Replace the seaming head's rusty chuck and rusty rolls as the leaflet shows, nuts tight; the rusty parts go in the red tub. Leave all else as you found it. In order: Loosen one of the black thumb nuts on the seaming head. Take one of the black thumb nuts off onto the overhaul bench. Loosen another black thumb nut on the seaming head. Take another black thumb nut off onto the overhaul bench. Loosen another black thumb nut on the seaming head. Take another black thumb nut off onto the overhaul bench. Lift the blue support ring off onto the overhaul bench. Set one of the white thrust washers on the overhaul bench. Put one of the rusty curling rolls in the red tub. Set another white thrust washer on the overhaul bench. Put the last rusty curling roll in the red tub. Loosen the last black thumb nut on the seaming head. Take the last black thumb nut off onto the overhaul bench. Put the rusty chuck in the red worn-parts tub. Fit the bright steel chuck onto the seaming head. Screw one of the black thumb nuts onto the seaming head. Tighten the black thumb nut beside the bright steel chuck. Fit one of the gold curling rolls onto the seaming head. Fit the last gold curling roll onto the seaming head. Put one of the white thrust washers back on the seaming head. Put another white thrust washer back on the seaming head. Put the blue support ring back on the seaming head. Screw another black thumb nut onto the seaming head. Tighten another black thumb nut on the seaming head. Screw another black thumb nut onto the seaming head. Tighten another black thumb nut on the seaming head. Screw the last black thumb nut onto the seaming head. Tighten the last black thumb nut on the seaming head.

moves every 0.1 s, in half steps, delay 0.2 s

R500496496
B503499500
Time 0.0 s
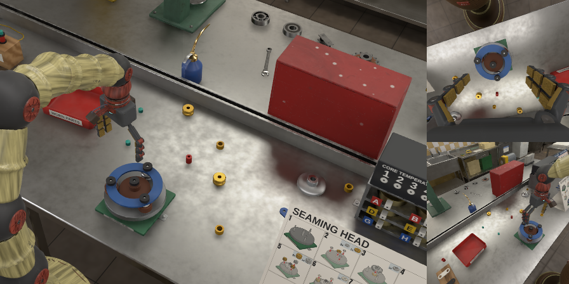C547 R454800522500600500427500568132e419680437

B510497500
R503498499 B520493500
B529490500
B535488501
B537488501
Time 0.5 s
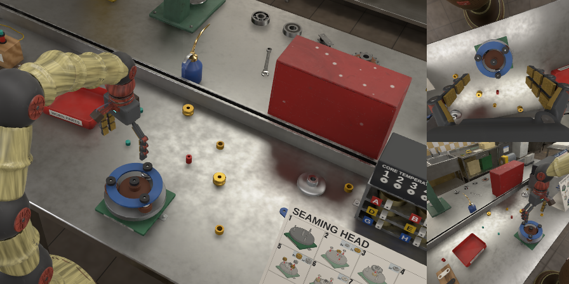C547 R458800524501600500427501568132e423680439

B534489500
B528491500
B519494500
hold
hold
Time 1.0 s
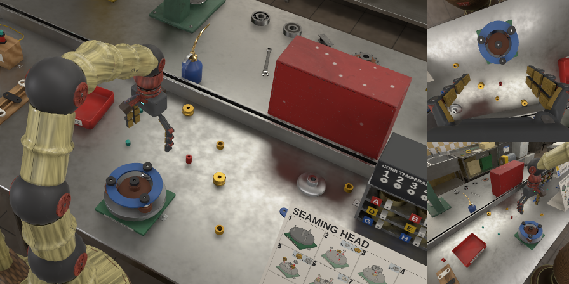C547 R474800533500600500426500568132e437680447

hold
hold
hold
hold
hold
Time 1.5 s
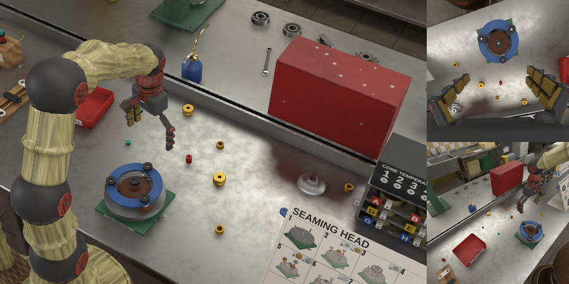C547 R474800533501600500426501568132e439680449

hold
R498496495500504500460
R496496494500522500460
R491498490502544501460
R484498485502572501500
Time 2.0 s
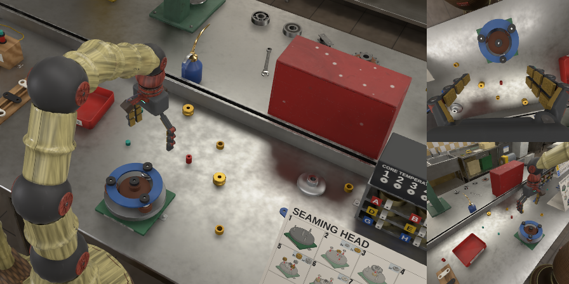C547 R474800533500600500430501572132e439680449

R479496481500590500500
R478494480500600500460
R478496480499604502460
R478496480499604502460
R479498481499604502460
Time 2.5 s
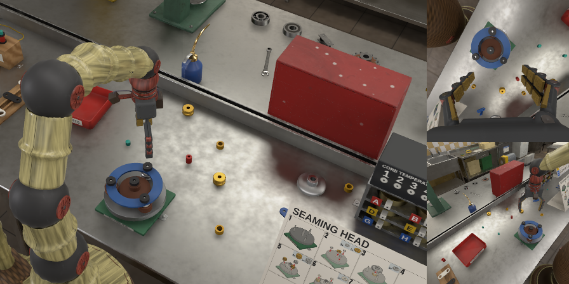C547 R469800530500600500499500600106e437679444

R479502481500604500460
R482504484500604500460
R486508486500604500468
R491514490500604500500
R496518494500602500500
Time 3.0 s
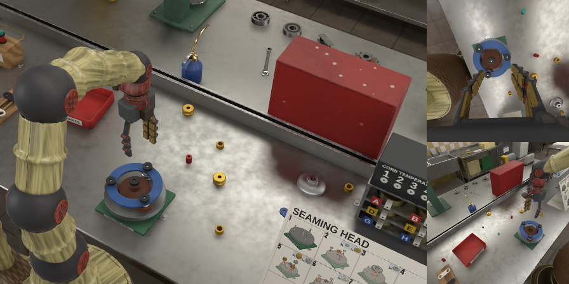C547 R465801526500600500578500562060e435679441

R499520497500596500500
R501516498500578500500
R501512496500556500500
R500504496502528501500
R500500496502510501500
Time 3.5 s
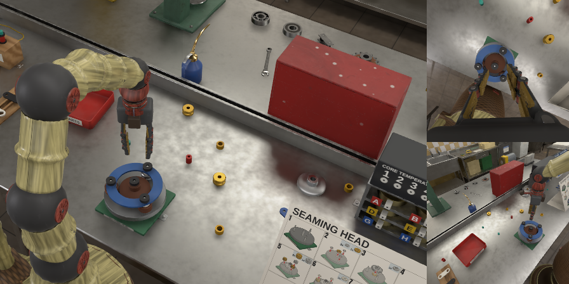C547 R464806526500600500600500494046e436680443

hold
hold
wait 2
R500494496
R500494494
hold
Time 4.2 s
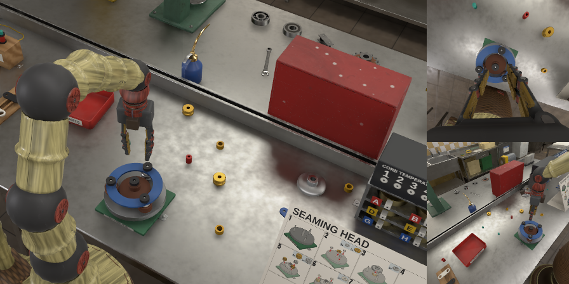C547 R464807526500600500599500489046e436680443

hold
hold
hold
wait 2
R507496514
R517500533
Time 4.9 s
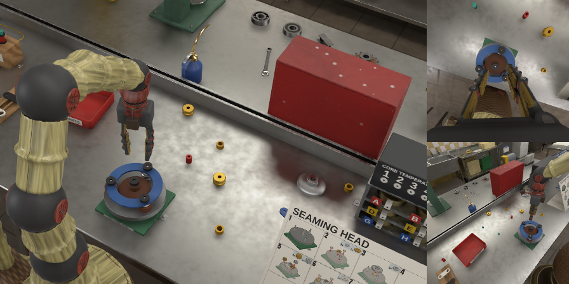C547 R464806526500600500599500489046e436680443

R527514551500502500500
R528536554
R518564535500504500500
R506584511
R500584496
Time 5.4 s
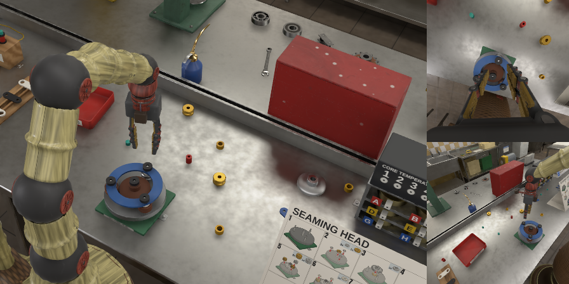C547 R470813537499600499599500488046e441683456

R498572493
R500554496503502499500
R500540496
R499528497
R500522496
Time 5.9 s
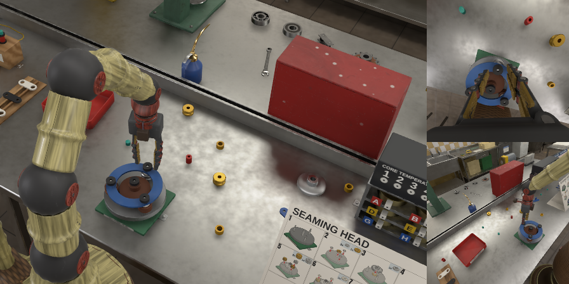C547 R470830537500600500599500486046e444688465

R500512496
hold
hold
hold
hold
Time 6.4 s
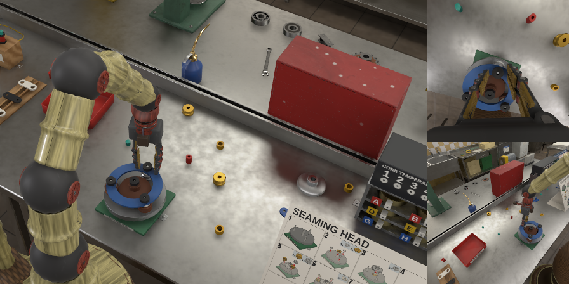C547 R470834536500600500599500486046e445690468

hold
hold
R501498498500500500473
hold
hold
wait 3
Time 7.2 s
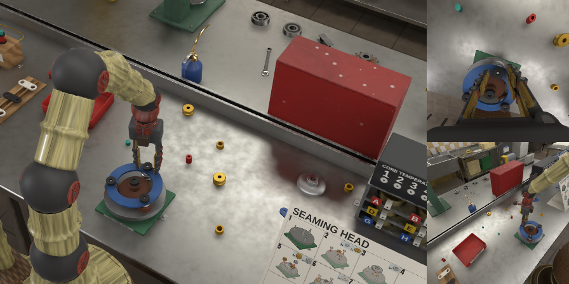C547 R470834537500600500599500486039e445690468

hold
hold
hold
hold
hold
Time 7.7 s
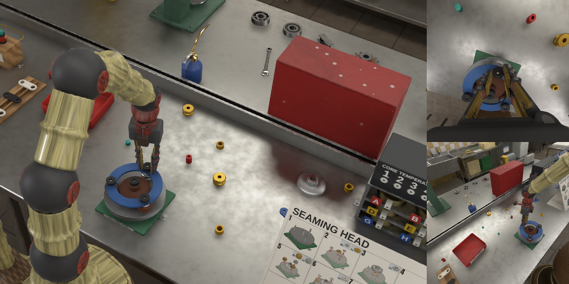C547 R470834537500600500599500486027e445690468

hold
R501498498500474500500
R501498498500430500500
R501498498500394500500
R501498498500380500500
R499498497502380501500
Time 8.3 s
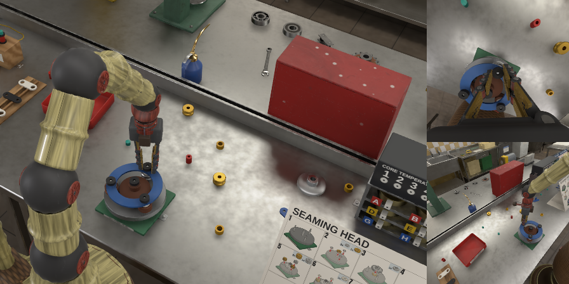C547 R470834537500600500600500506027e445690468

R499498497502380501500
R499498497502378501500
R499498497502378501500
R499498497502380501500
R499498497502380501500
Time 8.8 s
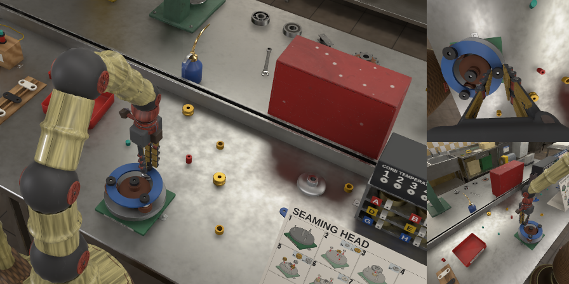C547 R470834537500600500535500594027e445690468

R499498497502378501500
R499498497502378501500
R499498497502378501500
R499498497502380501500
R499498497502380501500
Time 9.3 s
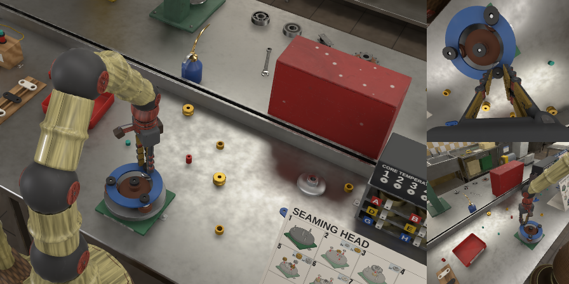C547 R470834537500600500437500578027e445690468

R499498497502378501500
R499498497502378501500
R499498497502378501500
R501498498502380501500
R501498498500380500500
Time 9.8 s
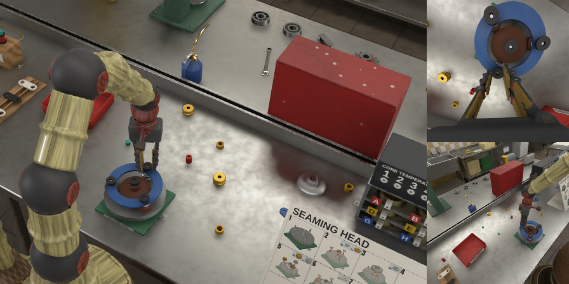C547 R470834537500600500401501484027e445690468

R501498498500380500500
R501498498500378500500
R501498498500378500500
R501498498500378500500
R501498498500378500500
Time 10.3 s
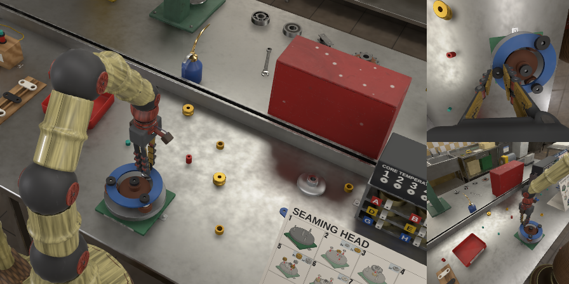C547 R469834537500600500464500407027e445690468

R501498498500378500500
R501500498500380500500
R501500498500380500500
R501500498500404500500
R501500498500448500500
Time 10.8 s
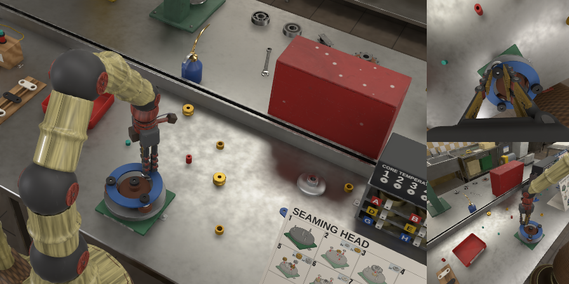C547 R469834537500600500563500422027e445690468

hold
R501500498500498500500
hold
hold
R501500498500502500510
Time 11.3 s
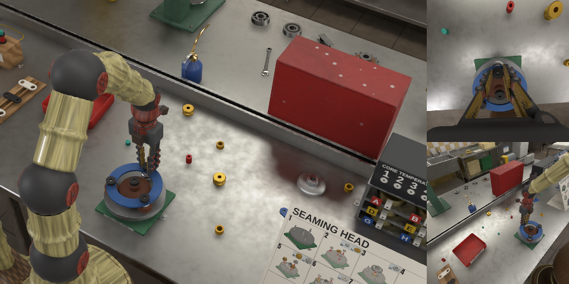C547 R470834537500600500585500448027e445690467

hold
hold
hold
hold
hold
R500494496500508500500
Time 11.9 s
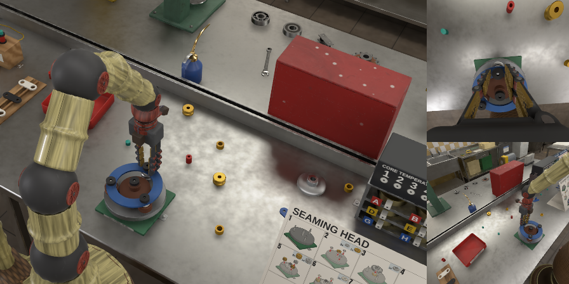C547 R470835537500600500585500447037e445691468

R499496497500546500500
R499496497500590500500
R499498497500616500500
R501496496500620500500
R501496496500620500500
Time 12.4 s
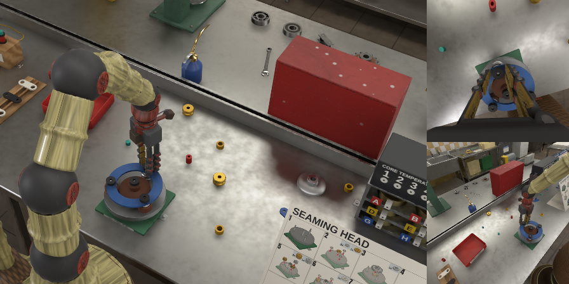C547 R469834537500600500549500413037e445690468

R501496498500620500500
R499498497500622500500
R499498497500622500500
R500496496500622500500
R501496496500620500500
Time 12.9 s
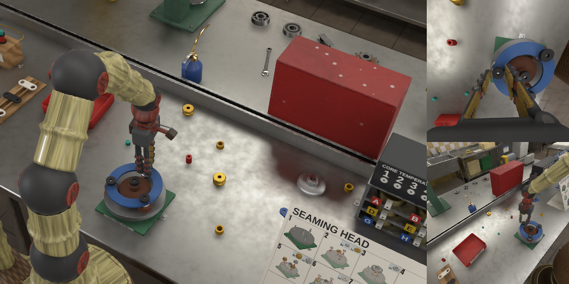C547 R469834537500600500458500409037e445691468

R501496496500620500500
R501498498500620500500
R499498497500622500500
R499498497499622502500
R499496497499620502500
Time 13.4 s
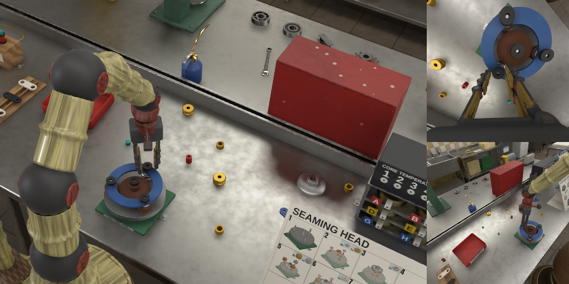C547 R470834537500600500400500491037e445690467

R501496496500620500500
R501496496500620500500
R499496497500622500500
R499496497500622500500
R499498497500620500500
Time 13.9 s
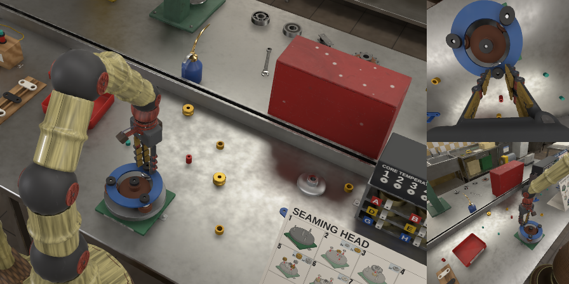C547 R470834537500600500451500587037e445691467

R500498496500620500500
R500496496500614500500
R501496498500576500500
hold
hold
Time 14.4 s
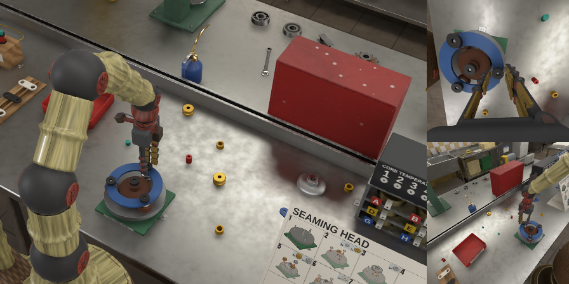C547 R470834537500600500542500591037e445691467

hold
R500496496500500500483
hold
hold
hold
hold
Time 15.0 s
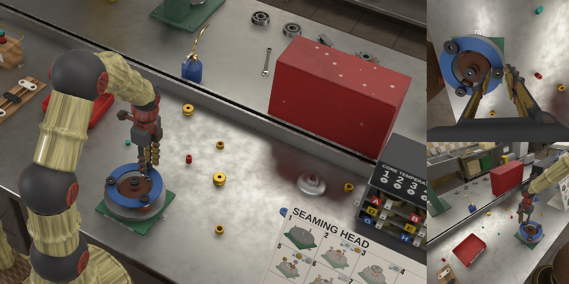C547 R470834537500600500544500590037e445691467

hold
hold
hold
R501498498502492501500
R501498498502454501500
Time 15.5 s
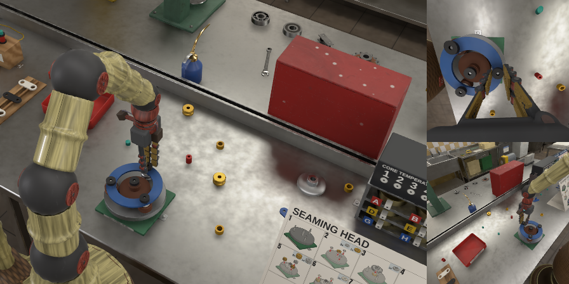C547 R470834537500600500544500590028e445691467

R501498498502410501500
R501498498502384501500
R501498498502380501500
R501498498503380499500
R499498497503378499500
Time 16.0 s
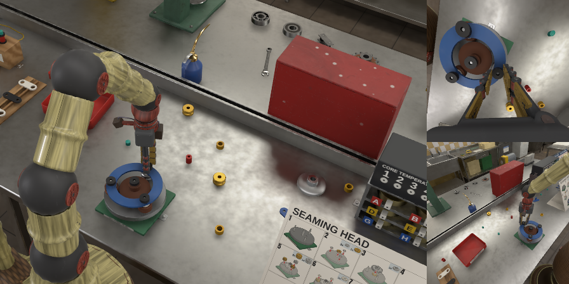C547 R470834537500600500484500599027e445691468

R499498497502378501500
R501498498500378500500
R501498498500378500500
R501498498500380500500
R501498498502380501500
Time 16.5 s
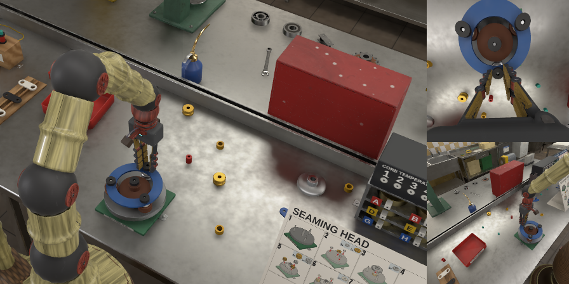C547 R470834537500600500407500535027e445691467

R499498497502378501500
R499498497502378501500
R499498497501378498500
R499498497501380498500
R501498498501380498500
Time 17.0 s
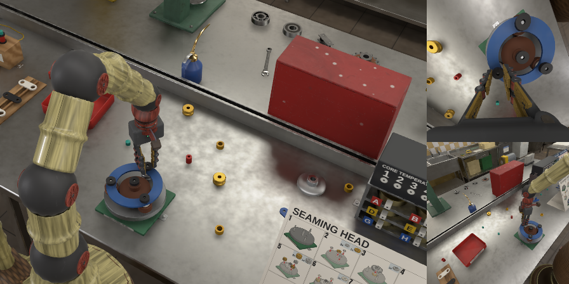C547 R470834537499600500422500437027e445691467

R501498498502378501500
R501498498502378501500
R501498498502378501500
R499498497502380501500
R499498497502380501500
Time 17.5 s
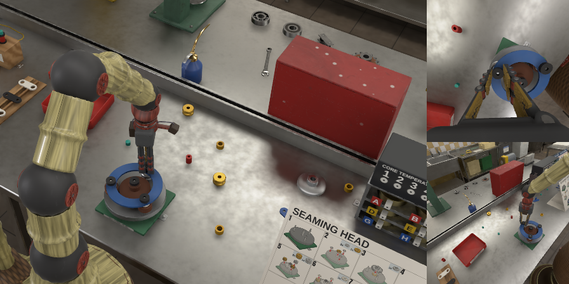C547 R470834537500600500516500401027e445691467

R499498497502386501500
R499498497502424501500
R501498498502468501500
hold
hold
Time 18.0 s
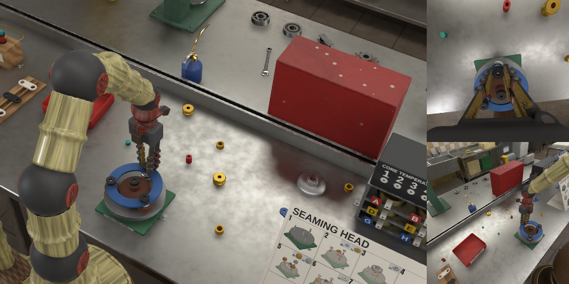C547 R470834537500600500585500447027e445691467

R501498498502502501510
Re507496516
hold
hold
hold
hold
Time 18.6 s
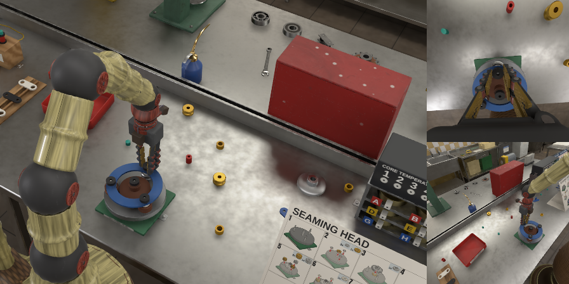C547 R470834537500600500585500447028e445690468

R498496495500508500500
R500496496500546500500
R499498497500588500500
R501498498500616500500
R499498497500620500500
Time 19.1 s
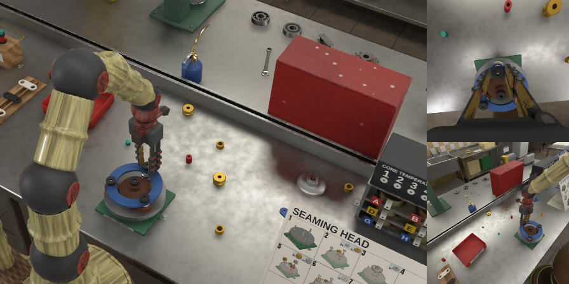C547 R470834537500600500573500432037e445690468

R500496496500622500500
R500496496500620500500
R501496496500622500500
R501496498500620500500
R501496498500622500500
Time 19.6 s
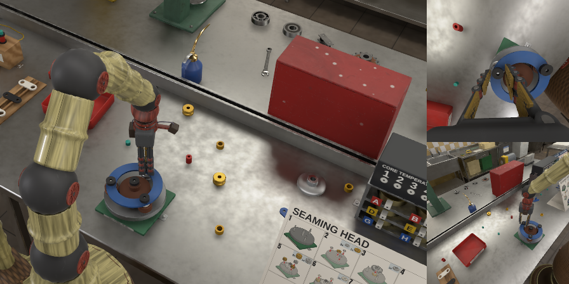C547 R469834537500600500488500401037e445690467

R499496497500620500500
R499498497500620500500
R499498497499620502500
R501498496499622502500
R501496496500622500500
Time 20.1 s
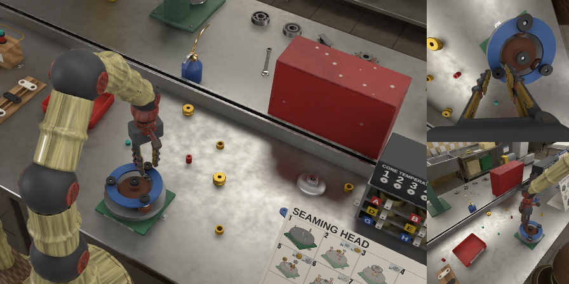C547 R469834537500600500405500470037e445690468

R501496496500622500500
R499496497500620500500
R499496497500620500500
R499496497500620500500
R499496497500622500500
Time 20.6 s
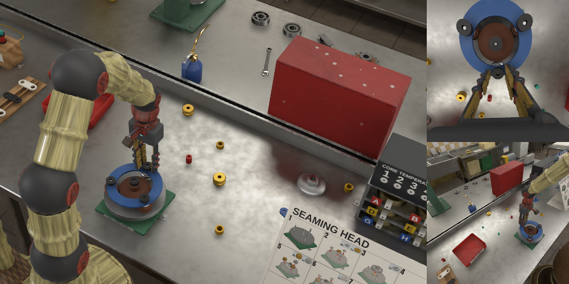C547 R470834537500600500420500560037e445690467

R500498496500622500500
R501498496500622500500e505500510
R501496496500614500500
R501496498500574500500
R499498497500530500500
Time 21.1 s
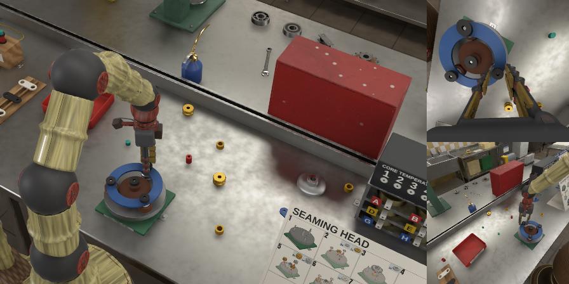C547 R470834537500600500512500599037e445690468

hold
R499496497502500501500
hold
hold
hold
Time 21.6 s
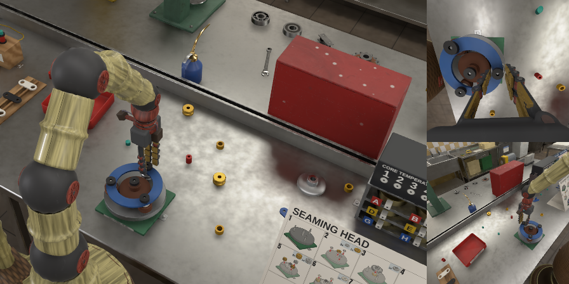C547 R469834537500600500544500590037e445690468

R501496496500500500482
hold
hold
hold
hold
hold
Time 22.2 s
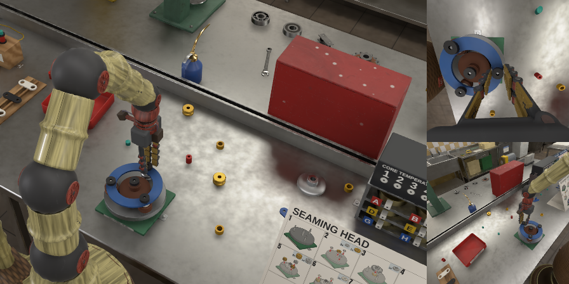C547 R470834537500600500544500590029e445690468

hold
hold
R499496497500474500500
R499496497500430500500
R501496498500394500500
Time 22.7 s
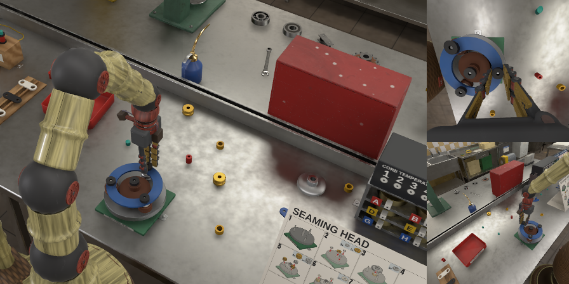C547 R470834537500600500539500592027e445690468

R501496498500382500500
R501496498502380501500
R501498498502378501500
R499498497502378501500
R499498497502378501500
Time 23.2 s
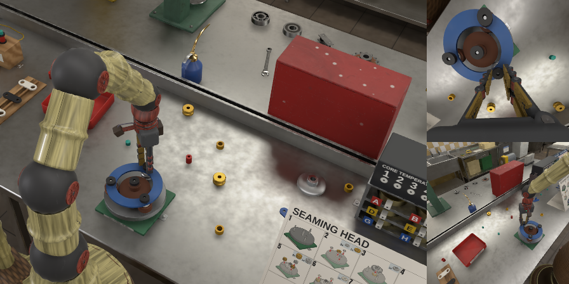C547 R470834537500600500445500584027e445690468

R499498497502380501500
R499498497502380501500
R499498497500380500500
R499498497500378500500
R499498497500378500500
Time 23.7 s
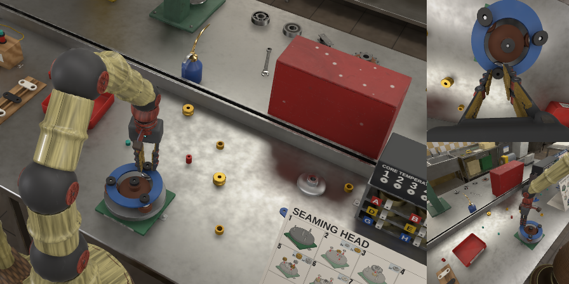C547 R470834537500600500400500505027e445690468

R499498497502378501500
R499498497502380501500
R499498497500380500500
R499498497500378500500
R499498497500378500500
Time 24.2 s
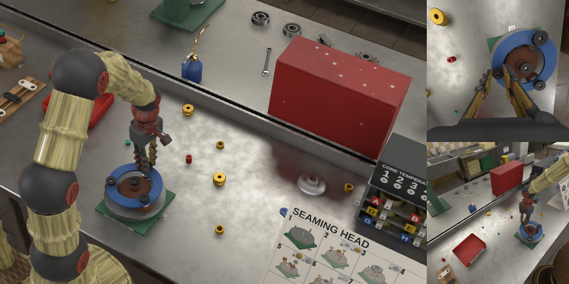C547 R470834537500600500454500411027e445690468

R499498497502378501500
R499498497502380501500
R499498497502380501500
R499498497502378501500
R501498498502404501500
